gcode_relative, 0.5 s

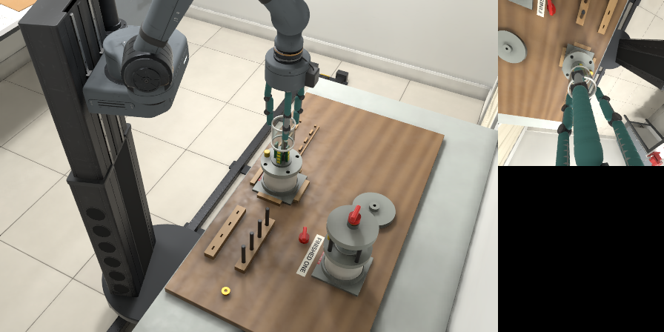R 440 -63 240, 0 0 -100, -75 -66 0, 58. Base. Camera 482 -1013 1070, -9 69 -72, 99 13 0

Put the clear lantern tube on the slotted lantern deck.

G91 G1 X0.0 Y0.0 Z-22.0 A0.5 B0.1 C0.0 S55.4
